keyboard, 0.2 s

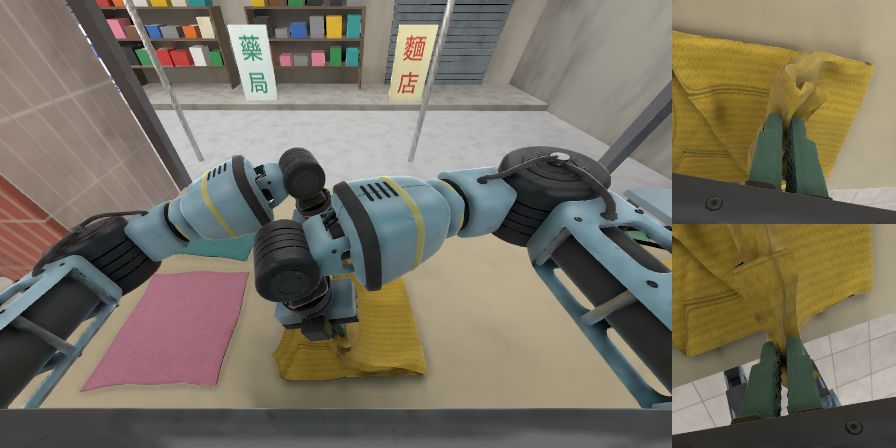R 0 411 152, 27 96 -1, 96 -27 0, 7. L -3 413 333, 27 96 -1, 96 -27 0, 5. Base. Head 0 45. Camera 1390, 0 71 71, 100 0 0

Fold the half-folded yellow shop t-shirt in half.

R> a10 f19 s1 l1 x2 L> a9 f18 s1 l2 x5
